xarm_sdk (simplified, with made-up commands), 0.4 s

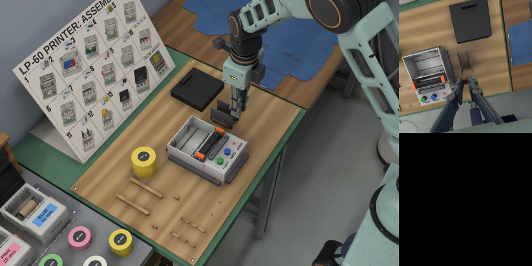R 487 -147 93, 1 0 -100, 1 -100 0, 15. Base. Camera 120 628 1093, 32 -52 -79, -85 -53 0
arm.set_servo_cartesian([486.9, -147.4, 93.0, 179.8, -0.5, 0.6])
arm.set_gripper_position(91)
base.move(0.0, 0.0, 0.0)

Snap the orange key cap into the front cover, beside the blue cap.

arm.set_servo_cartesian([456.8, -74.8, 90.1, 180.2, -0.2, -0.5])
arm.set_gripper_position(48)
